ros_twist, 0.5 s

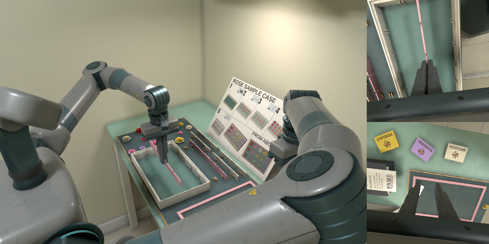R 627 -256 173, 0 0 -100, -99 13 0, 34. L 477 174 90, 1 0 -100, -99 15 -1, 2. Base. Camera 76 -581 727, 48 73 -49, 82 -57 -5

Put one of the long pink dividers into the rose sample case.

right_twist: {linear: {x: 0.000, y: 0.001, z: 0.000}, angular: {x: 0.00, y: 0.00, z: 0.00}}
right_gripper: {position: 0.034}
left_twist: {linear: {x: -0.016, y: 0.004, z: -0.013}, angular: {x: 0.00, y: 0.00, z: 0.00}}
left_gripper: {position: 0.000}
cmd_vel: {linear: {x: 0.000, y: 0.000}, angular: {z: 0.000}}
